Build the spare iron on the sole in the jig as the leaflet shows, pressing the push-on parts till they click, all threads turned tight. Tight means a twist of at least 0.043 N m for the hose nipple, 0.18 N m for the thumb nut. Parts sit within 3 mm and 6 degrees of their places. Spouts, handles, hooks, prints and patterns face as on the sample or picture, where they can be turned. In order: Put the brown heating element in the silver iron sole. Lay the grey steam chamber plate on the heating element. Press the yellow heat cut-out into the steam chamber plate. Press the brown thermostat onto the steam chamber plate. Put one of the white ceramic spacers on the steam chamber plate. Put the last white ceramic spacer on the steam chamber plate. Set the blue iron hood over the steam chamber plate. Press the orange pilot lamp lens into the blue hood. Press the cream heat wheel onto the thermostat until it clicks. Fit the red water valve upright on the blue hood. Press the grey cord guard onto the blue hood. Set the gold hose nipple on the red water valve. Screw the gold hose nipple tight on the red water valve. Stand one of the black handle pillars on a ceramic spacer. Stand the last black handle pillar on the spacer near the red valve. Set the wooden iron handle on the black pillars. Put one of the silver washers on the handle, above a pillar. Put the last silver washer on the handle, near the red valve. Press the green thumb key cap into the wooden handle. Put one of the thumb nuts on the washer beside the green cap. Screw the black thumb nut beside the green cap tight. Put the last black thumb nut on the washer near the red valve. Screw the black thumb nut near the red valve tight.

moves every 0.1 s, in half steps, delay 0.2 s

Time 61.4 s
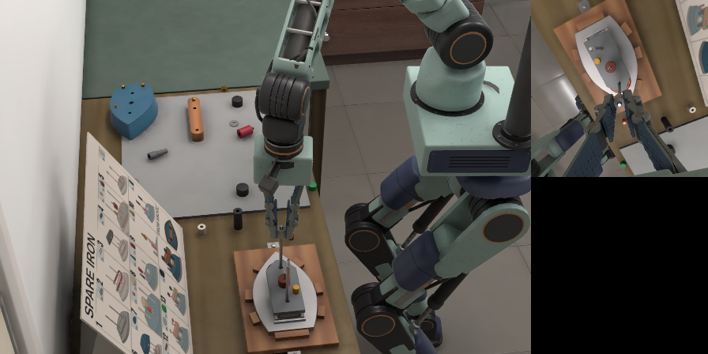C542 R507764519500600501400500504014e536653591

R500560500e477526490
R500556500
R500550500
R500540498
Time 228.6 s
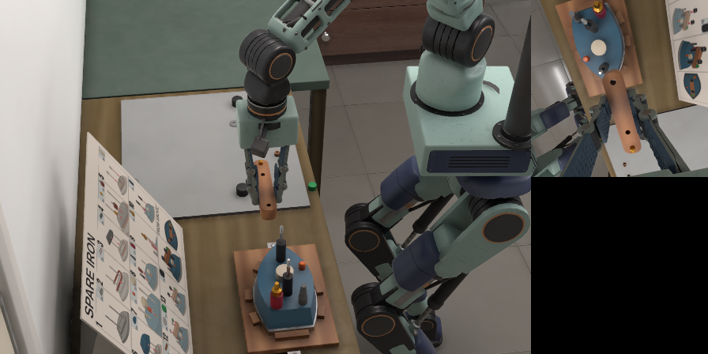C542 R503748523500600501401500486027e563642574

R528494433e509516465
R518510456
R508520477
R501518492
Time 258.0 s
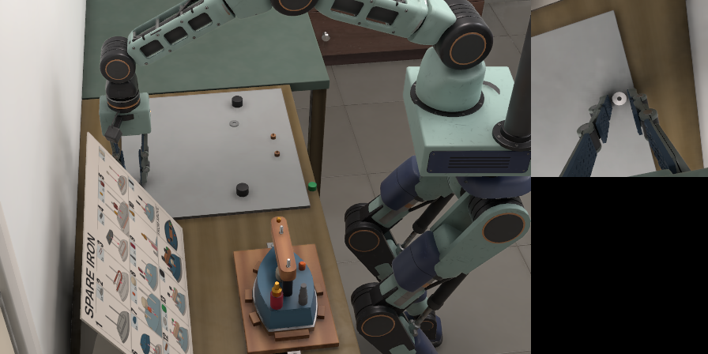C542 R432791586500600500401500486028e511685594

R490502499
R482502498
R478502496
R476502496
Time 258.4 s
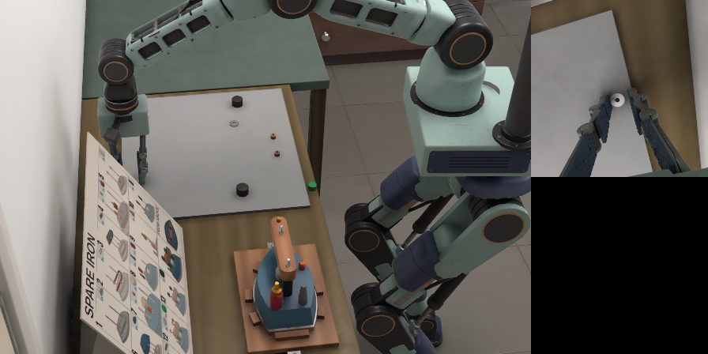C542 R430791585500600500401500486028e510688594

R476506496
R476506498
R478506498
R484506500
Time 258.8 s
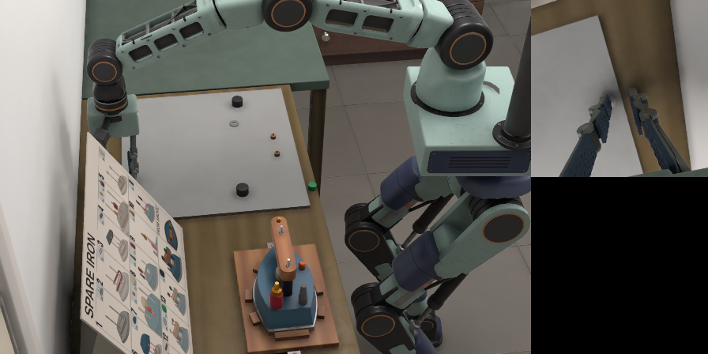C542 R425791585501600501401501486029e508696594

R492504499
R496498500
R498490500
R496478498
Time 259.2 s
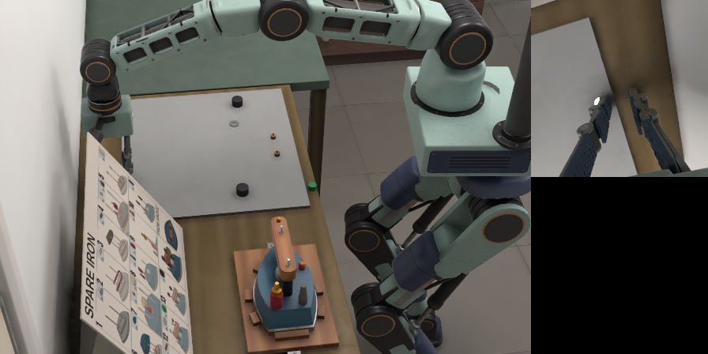C542 R423791585501600501401501486028e507698594

R494468499
R494476499500532500500
R496490500500574500500
R500500500500598500500
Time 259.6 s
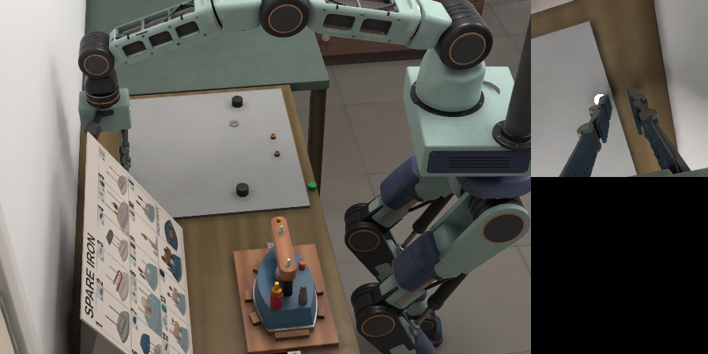C542 R422786584500600500400500495028e507697594

R500500500500604500500
R500500500500604500500
R500502500500604500500
R500500500500604500500
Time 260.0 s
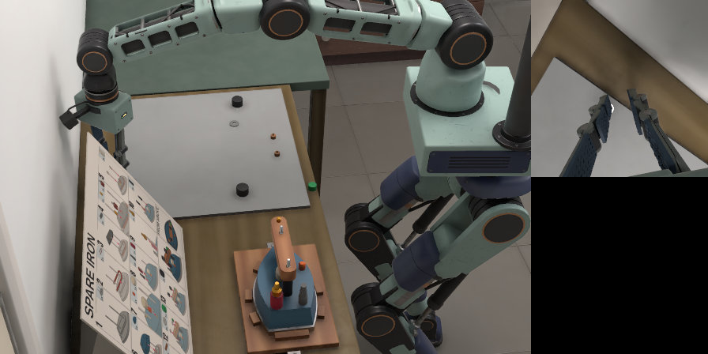C542 R422786584500600500424500565028e508697592

R500500500500602500500
R500500498500574500500
R500500500500532500500
hold
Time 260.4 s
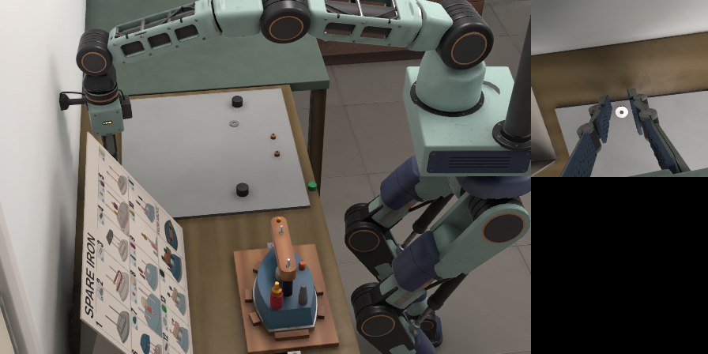C542 R422786584500600501483499599028e508697590

hold
R510502501500498500472
R524506502e512466483
R541508504
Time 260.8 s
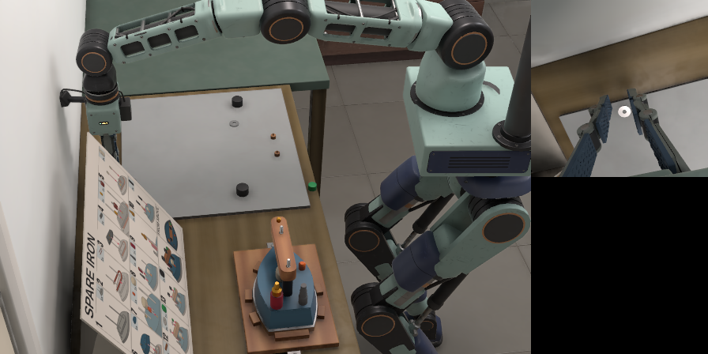C542 R423786585500600501487499599028e508696590

R549510507
R553514509
R549516505
R532520503
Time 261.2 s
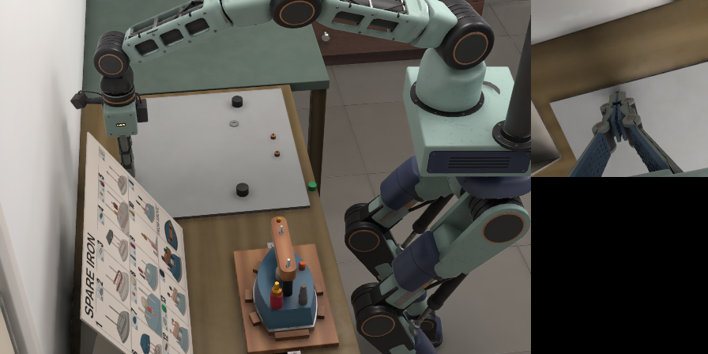C542 R433788586499600500486500599000e514684586

R514522503
R504520502
R500512500
R496508498
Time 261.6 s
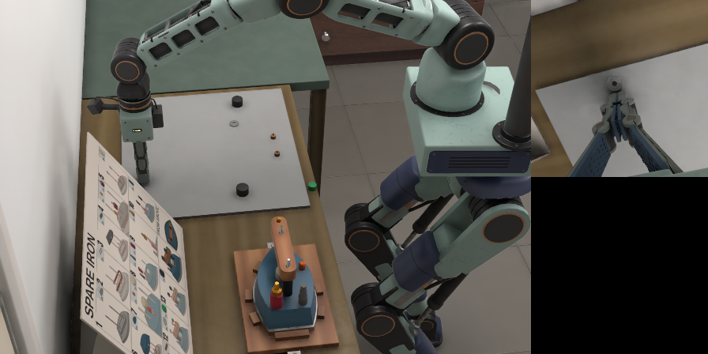C542 R437792587500600500486499599000e515682586

R490508497
R482508496
R476508496
R472508497
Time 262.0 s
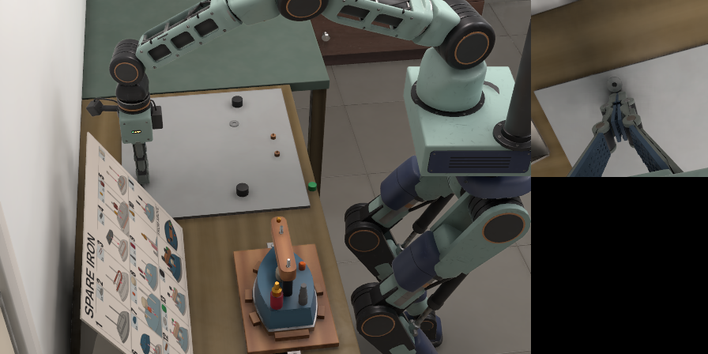C542 R436792586500600501486499599000e514684586

R472508497
R476508496
R480508498
R486508499
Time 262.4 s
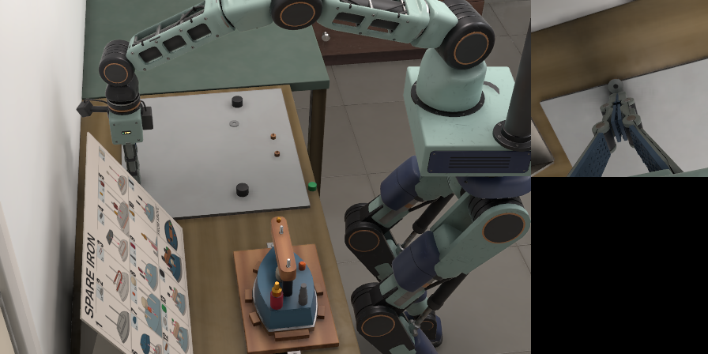C542 R431792586500600501486499599000e512689587

R490506499
R496502498
R500494500
R502484500
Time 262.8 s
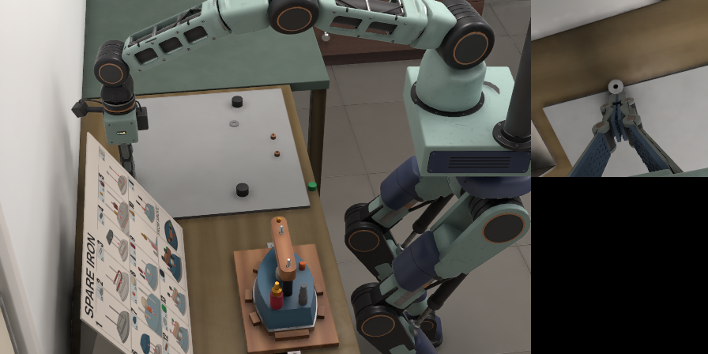C542 R430792586500600501486499599000e511690587

R502476500500500500529
R494480499
R484490500
R474494499
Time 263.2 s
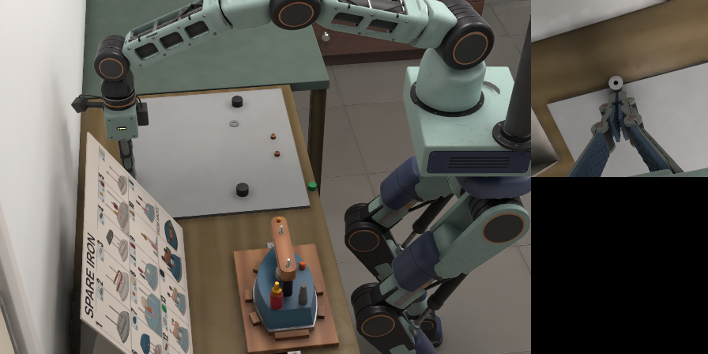C542 R429788585500600501486499599010e512688587

R467492495
R471494495
R480496498
hold
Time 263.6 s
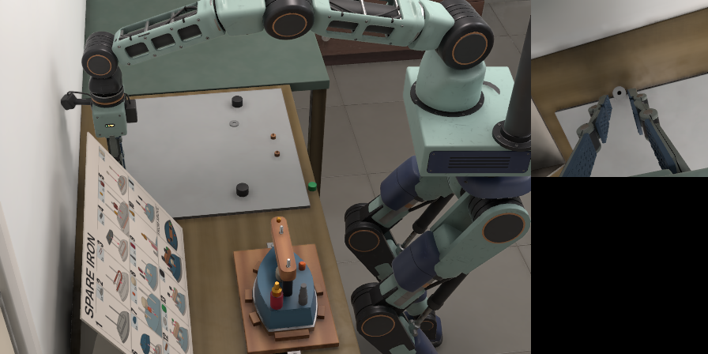C542 R424787585500600501486499599029e508696589

R496500500
R498500500
hold
R500502500
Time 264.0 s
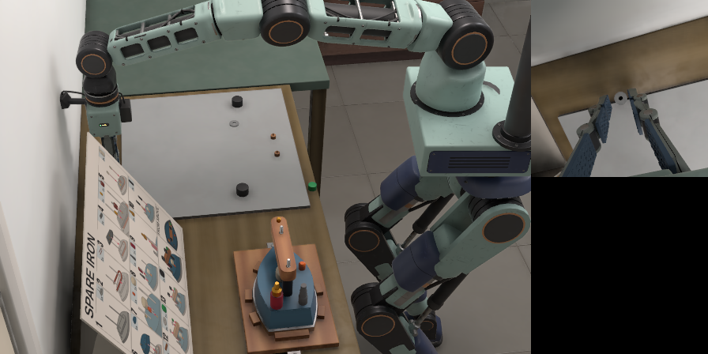C542 R422787585500600501486499599029e508699590

R500510500
R502520500
R502528500
R500528500
R498520500
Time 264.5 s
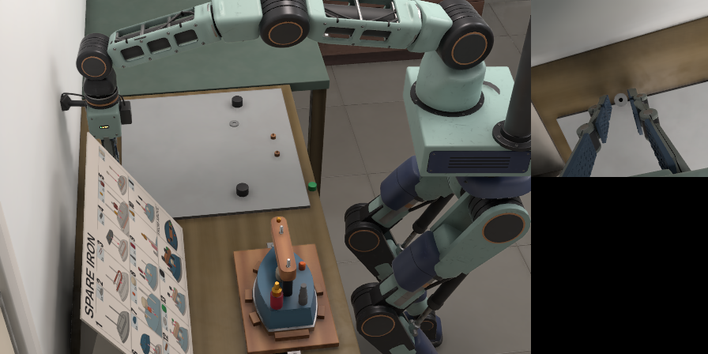C542 R422789585500600501486499599029e507700590

R498512500
R500506500
hold
hold
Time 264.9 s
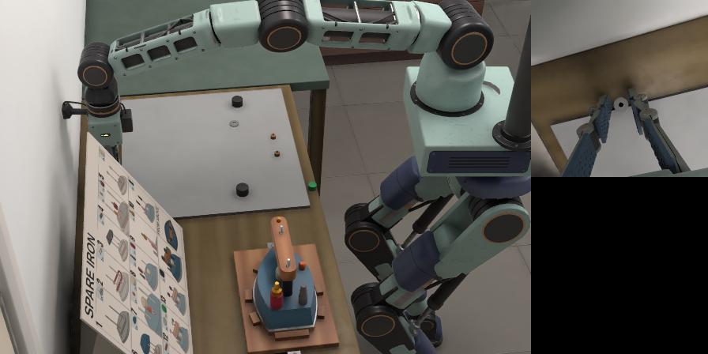C542 R422793584500600501486499599029e507702590

R500500500500500500489
hold
hold
hold
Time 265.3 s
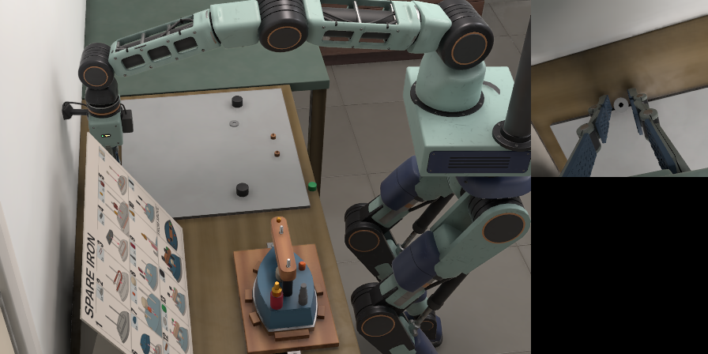C542 R422793584500600501486499599027e507701590

hold
hold
R500490500
R500478500
R502460498
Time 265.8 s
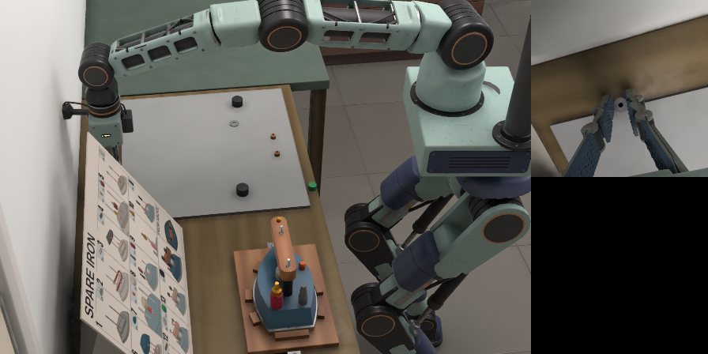C542 R422793585500600501486499599020e507701590

R506448495500502502500
R523446484504508504500
R539450470506514503500
R560458452509520507500
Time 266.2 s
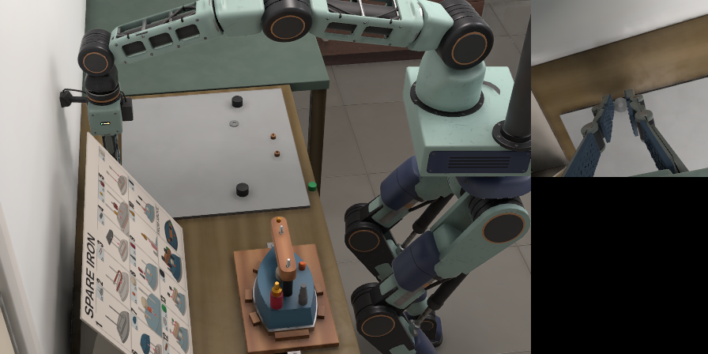C542 R424783583499600502489498599020e510692587

R573468443511524509500e573412425
R580472438511526511500e581424424
R582472436509528511500e584434430
R581472440509528511500
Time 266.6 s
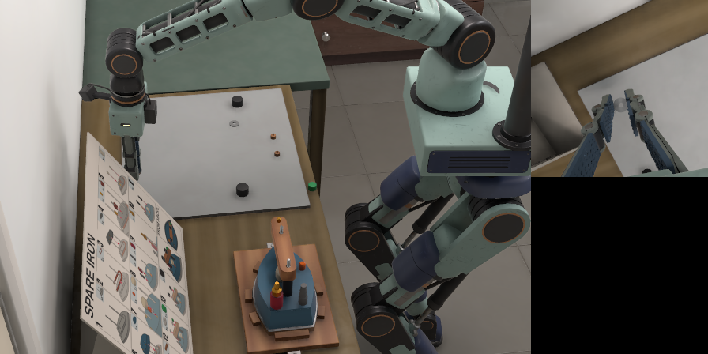C542 R439775571492599509506492599020e525673573

R581472440509528511500
R582474438509528511500
R582472438509528513500
R580472438509528513500
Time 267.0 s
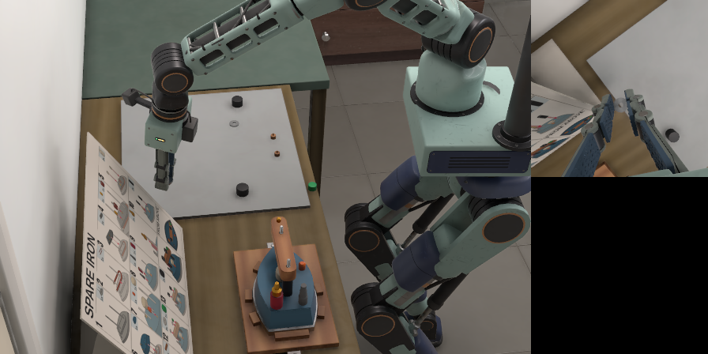C542 R456769558485597517528488595020e544662561

R580472438507528513500
R578474438508526515500
R580474438508526515500
R580474438506526516500
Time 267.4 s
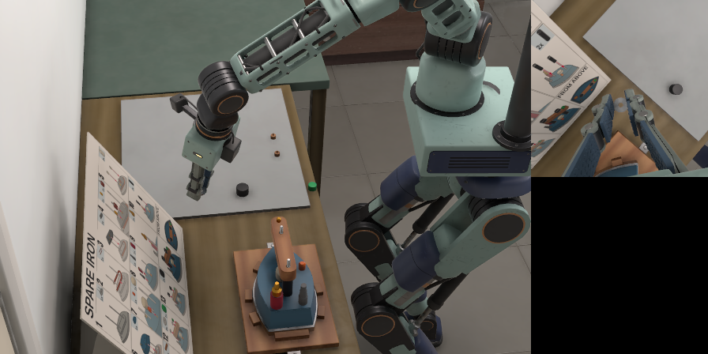C542 R474763545478594526548487587020e564658551

R578474438504526518500e585508466
R580474438506526518500
R582472436506526518500
R575474441504524518500
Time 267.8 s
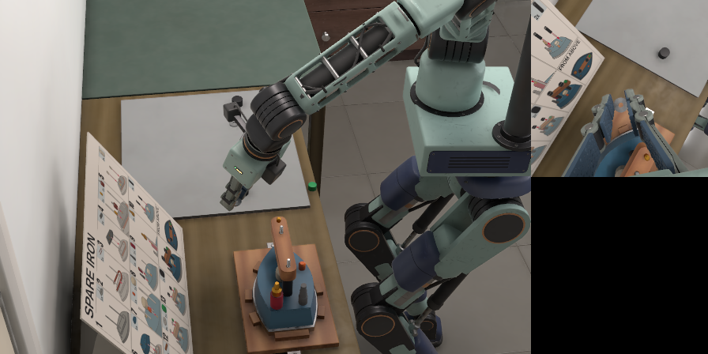C542 R491757531472590534565492575020e582659544

R569476447504522516500
R554482459503516512500
R534490473501512508500
R515496489500506504500
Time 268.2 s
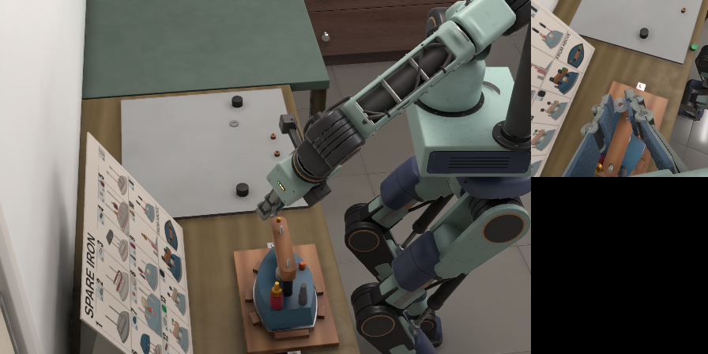C542 R506752520467585541576499564020e596662540

hold
hold
hold
R500508500
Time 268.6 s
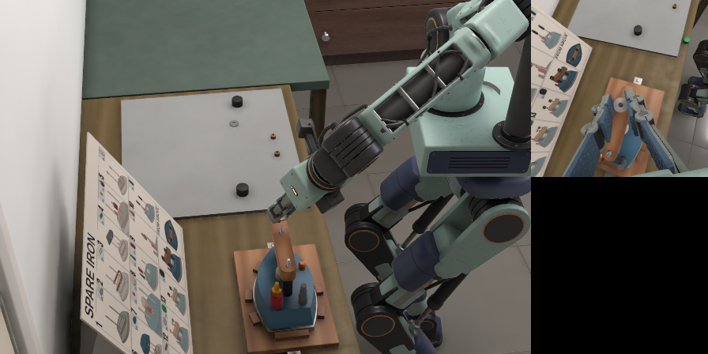C542 R508751518467584542578500562020e597663539

R500516500
R498524500
R498526500
R500522502
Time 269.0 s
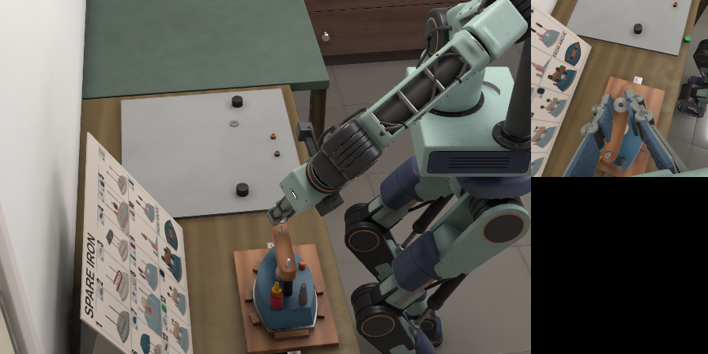C542 R508754518467585542578500562020e597664538

R502516502
R500510500
R500506498
hold
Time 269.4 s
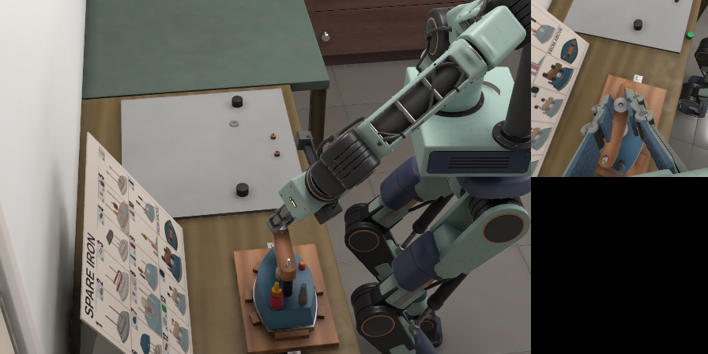C542 R508758518467585542578500562020e597666537

hold
hold
R500504502
R500506502
R500508500
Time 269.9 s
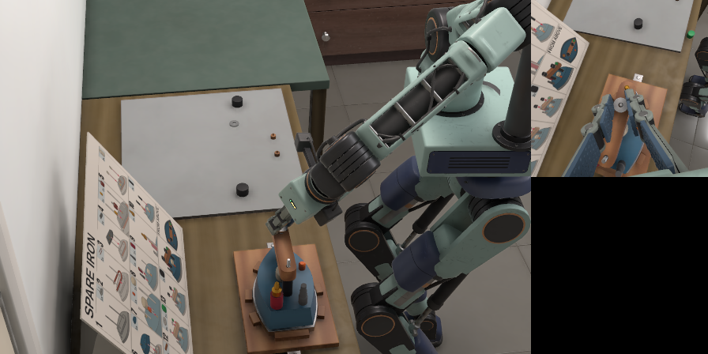C542 R508758518467585542578500562020e597666537

R500506500500500500510
R500504500
hold
hold
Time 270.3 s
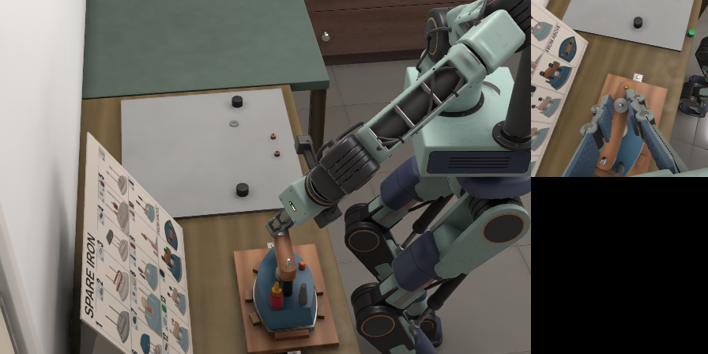C542 R508760518467585542578500562030e597666537

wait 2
R500492500
R500482502
R496478517500496498500
R491482535499492494500
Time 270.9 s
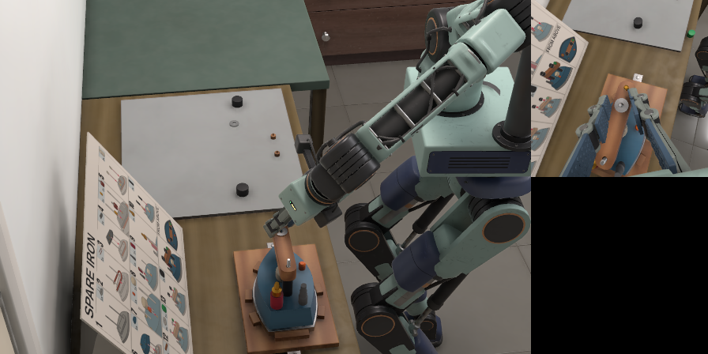C542 R508758518467585542578500562030e597665537

R482496562497486488500
R476512583496482484500
R473524599498480482500e466456543
R474528601498478480500e460458544
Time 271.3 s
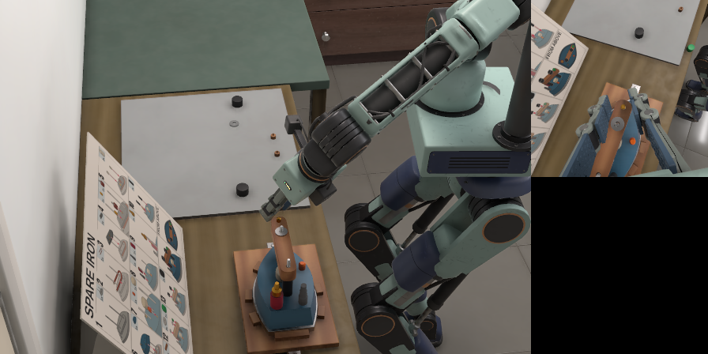C542 R504757531469588537572495570030e593657545

R472528601496476482500e452460549
R472526603494476482470e447462553
R474526601494476484500e445470554
R471526599496476484500
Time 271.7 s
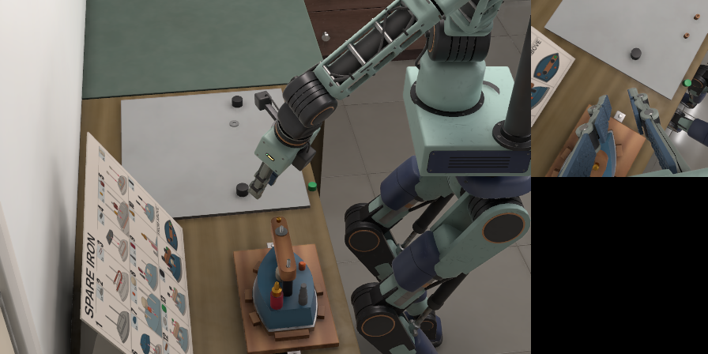C542 R498763553476592530557488581028e583648555

R471526599496476484500
R471526599494476484500
R472526601493474487500
R472526601493474487500
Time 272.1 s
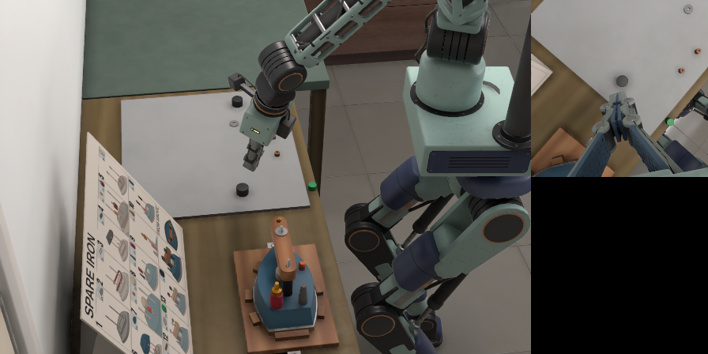C542 R492769575483596523540486591000e570644567

R472526603493474487500
R471526599493476487500
R472528603493474489500
R474528601493474489500
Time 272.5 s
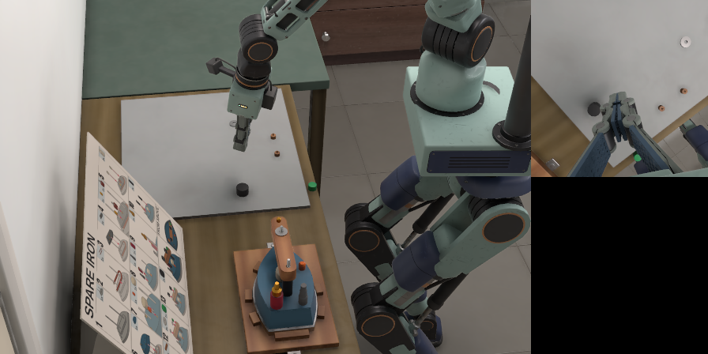C542 R486775597489598514520488597000e555643581

R472526601491474489500
R472526601491474489500
R473526599491476491500
R476524589491478493500
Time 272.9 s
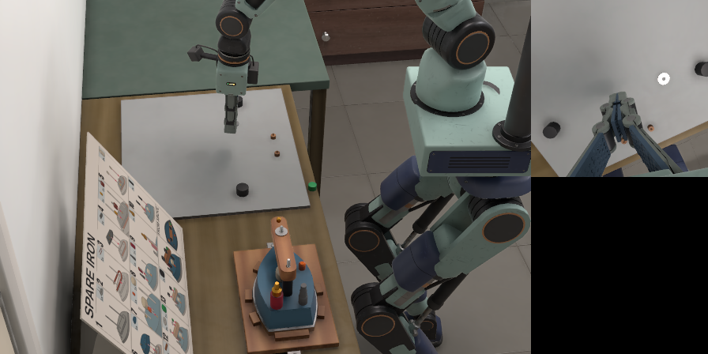C542 R480781619496600506500494600000e541648597

R483518570493482495500e466526547
R488510543496488498500
R494504521
hold
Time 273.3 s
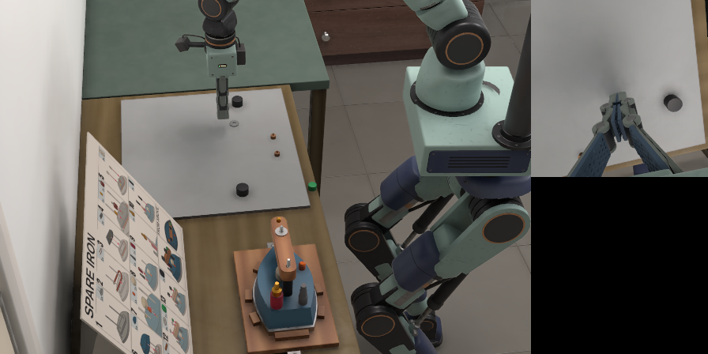C542 R476785634500600500486500599000e533653608

R500500500500500500500
hold
hold
R500512500
R500524500
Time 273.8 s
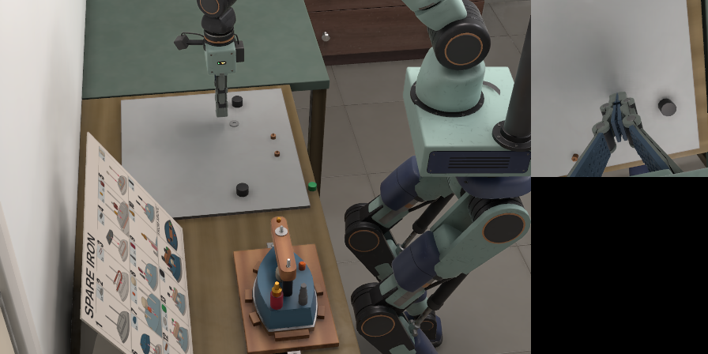C542 R476785635500600500486500599000e533653609

R500532500
R500532500
R500524500
R500516500
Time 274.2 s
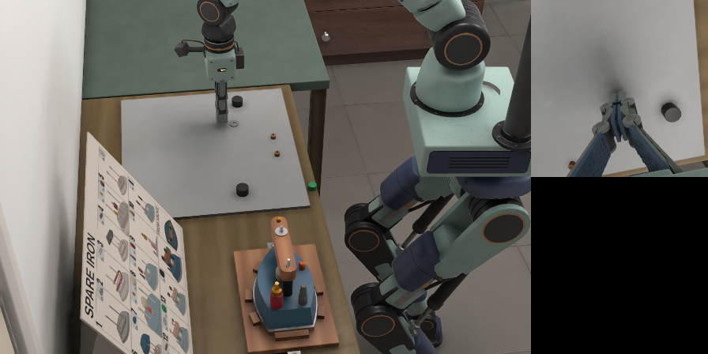C542 R476791635500600500486500599000e530656610

R504506502
R512506501
R528506503
R545508506
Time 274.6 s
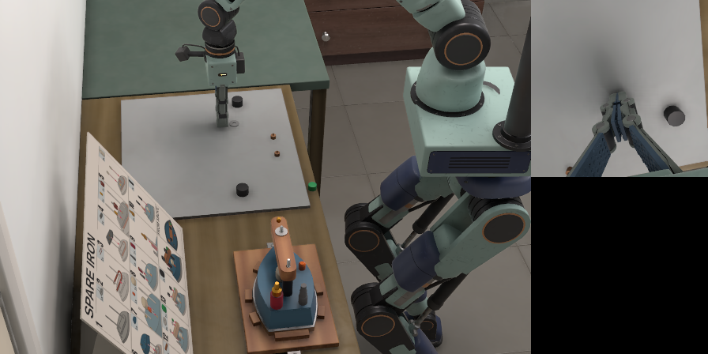C542 R476792634499600500486500599000e529657610

R551508507
R553508509
R555508509
R557508509
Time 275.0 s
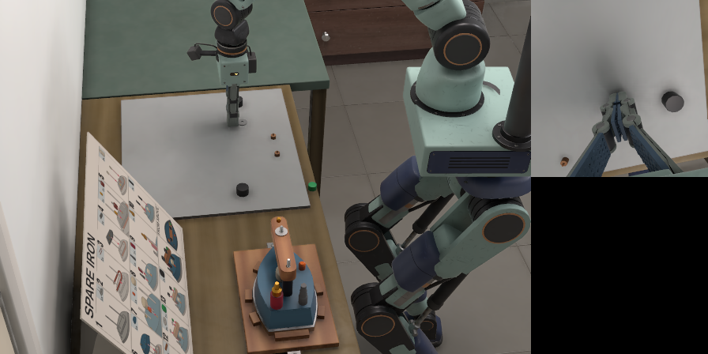C542 R484792635499600500486500599000e533653612

R555508509
R555508507
R555508507
R555508507
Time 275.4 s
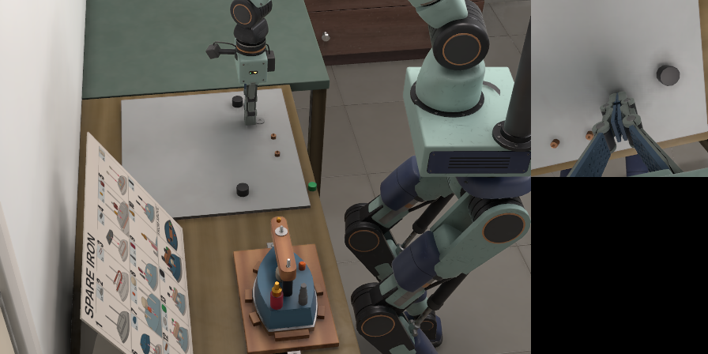C542 R494792637499600500486500599000e538649614

R555508509
R551508507
R545508506
R537508504
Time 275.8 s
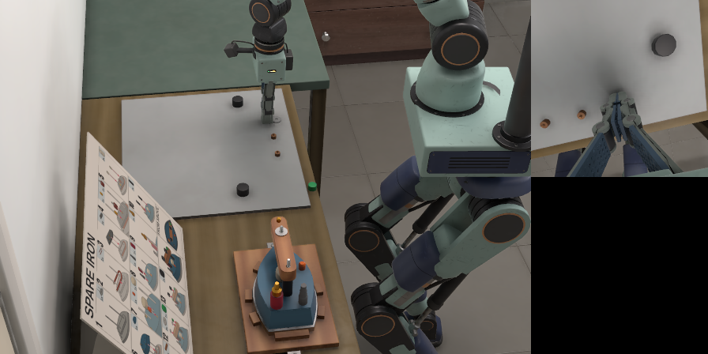C542 R504792638498600500486500599000e542646616

R531508505
R527508505
R520508504
R514506503
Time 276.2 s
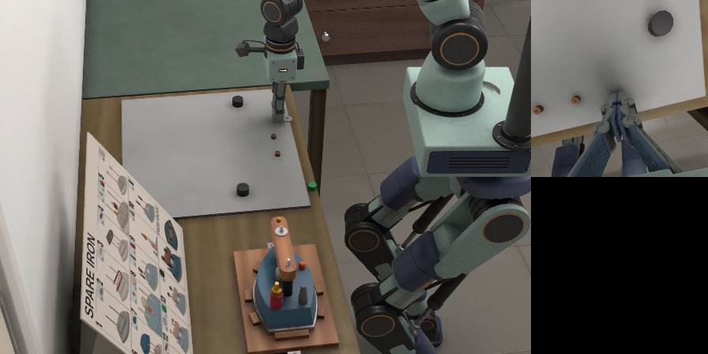C542 R508792639499600500486500599000e544645617

R506502501
R504494500
R500484500
R500476500500500500529
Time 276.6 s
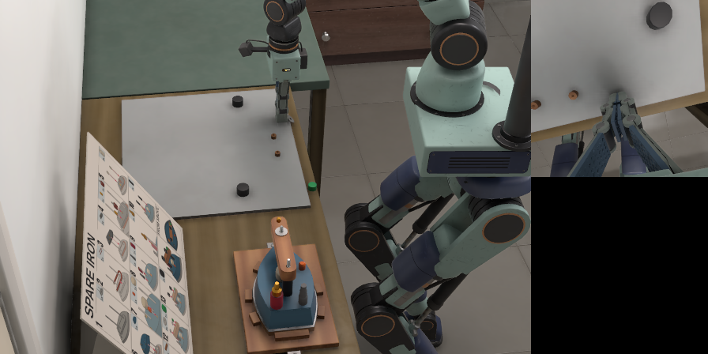C542 R510792639500600500486500599000e545645616

R506482501
R514490503
R524494504
R533492505
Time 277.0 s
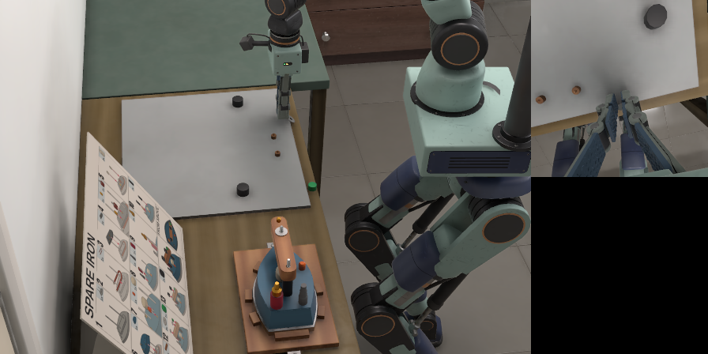C542 R511788639500600500486500599022e548643616

R528492503
R518496502
R510498501
hold
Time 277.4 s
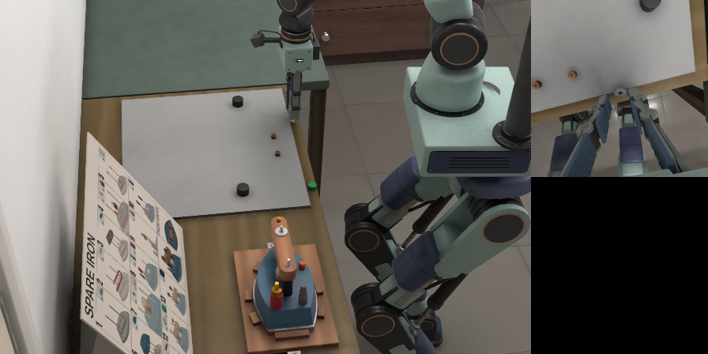C542 R517787640499600500486500599029e552640616

hold
hold
R500512502
R500524504
R500528504
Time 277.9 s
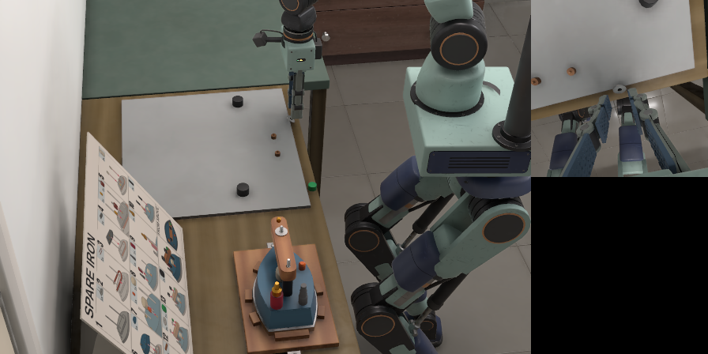C542 R517787640500600500486500599029e552641617

R498524502
R498516500
R498510500502500500500
R498506498
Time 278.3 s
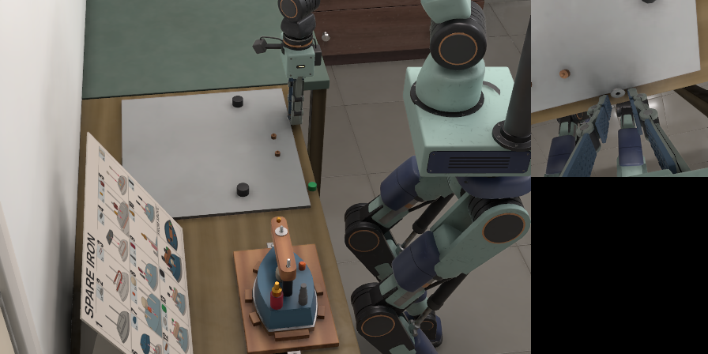C542 R517792641500600500486500599029e547643619

hold
hold
R498500500498500500489
hold
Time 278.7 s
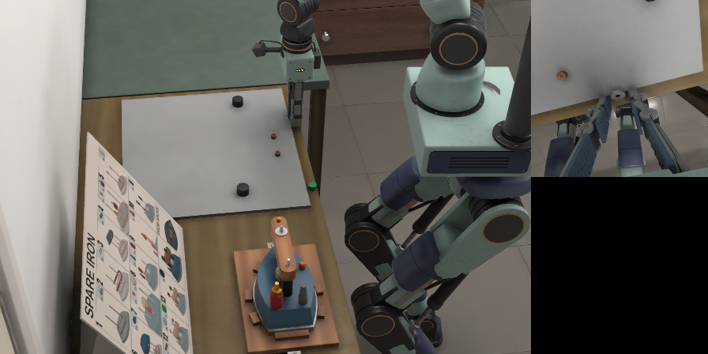C542 R517793641500600501486499599029e547644618

hold
R498500500
hold
hold
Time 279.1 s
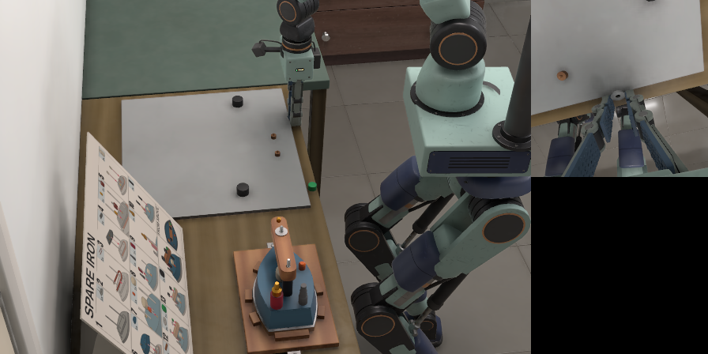C542 R517793640500600500486500599020e547644619

R498492500
R500482498
R499470488502494502500
R499464474502486504500
R500466454502478504500
